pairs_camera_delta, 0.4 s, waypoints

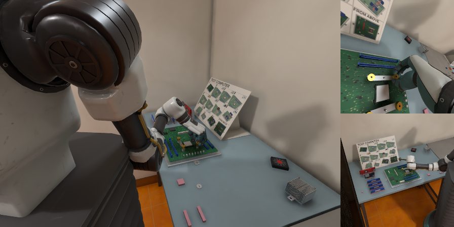R 135 144 778, 8 91 40, 96 3 -27, 8, tips 15 35 124, 24 58 125, 6 58 125, -10 42 56, -22 41 51. Base. Camera 510, -6 -91 -41

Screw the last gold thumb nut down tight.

position x=+0 y=-2 z=+1 rotation rx=+0.7 ry=+18.0 rz=+7.8 grip=+2 thumb thumb_x=+0 thumb_y=-2 thumb_z=+0 index index_x=+0 index_y=+2 index_z=+0 middle middle_x=+0 middle_y=+2 middle_z=+0 ring ring_x=+0 ring_y=-1 ring_z=+0 little little_x=+1 little_y=-1 little_z=+0 | base forward=+0 left=+0 turn_left=+0.0
